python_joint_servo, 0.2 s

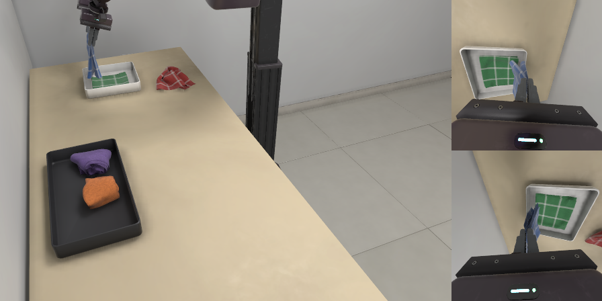R joints 86 46 -93 84 -59 1 24, 613 -186 232, 28 30 -91, -92 -18 -34, 3. L joints 98 5 -112 76 -61 -6 79, 594 -38 231, 36 -7 -93, 93 14 34, 2. Torso joints 847. Base. Camera 388 1526 803, -17 -79 -60, -98 21 0
right.servo_j([1.492, 0.806, -1.630, 1.472, -1.028, 0.022, 0.420])
right.gripper.move(0.003)
left.servo_j([1.716, 0.083, -1.950, 1.319, -1.059, -0.098, 1.386])
left.gripper.move(0.002)
torso.move(0.847)
base.move(0.000, 0.000, 0.000)

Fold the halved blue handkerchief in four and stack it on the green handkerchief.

right.servo_j([1.479, 0.769, -1.634, 1.380, -0.973, 0.017, 0.360])
left.servo_j([1.698, 0.029, -1.981, 1.205, -1.013, -0.111, 1.335])
left.gripper.move(0.003)
torso.move(0.848)
